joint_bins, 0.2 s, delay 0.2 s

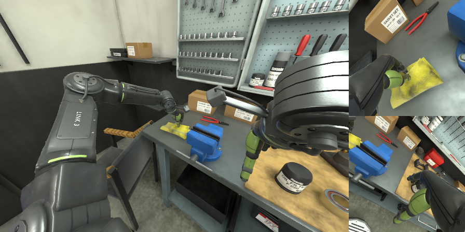R joints 124 15 -82 115 -90 98 -81, 360 23 1142, 0 0 -100, 100 0 0, 96, tips 15 -12 123, 21 106 124, 4 106 125, -13 107 122, -28 104 102. L joints -49 126 33 91 92 -41 38, 559 379 966, -6 1 -100, -100 -6 6, 0, tips 16 -53 123, 16 -67 125, 6 -45 64, -10 -43 56, -22 -42 51. Torso joints 389. Camera 94 57 1381, 68 51 -52, 60 -80 0

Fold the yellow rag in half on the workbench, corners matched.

128 128 128 128 128 128 128 255 128 128 128 128 128 128 128 128 128 128 128 128 128 128 128 124 130 130 124 132 127 124 0 128 128 128 128 128 128 128 128 128 128 128 128 128 128 128 128
